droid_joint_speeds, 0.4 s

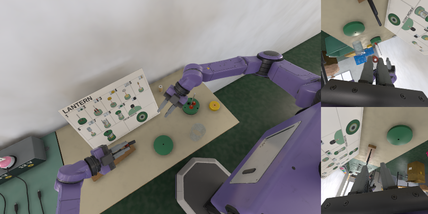R joints 63 37 106 106 69 62 110, 475 41 208, 7 71 -70, -90 -26 -36, 30. L joints 85 76 74 94 134 76 22, 468 267 200, -1 -88 -47, 82 -27 50, 13. Torso joints 826. Base. Camera 249 238 814, 37 -30 -88, -67 -74 -3

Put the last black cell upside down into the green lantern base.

[-0.24, -0.31, 0.13, -0.03, -0.20, -0.39, 0.78, 0.69, -0.18, -0.05, 0.03, 0.03, 0.60, 0.02, -0.10, 1.00, 0.000, 0.000, 0.000, 0.000]
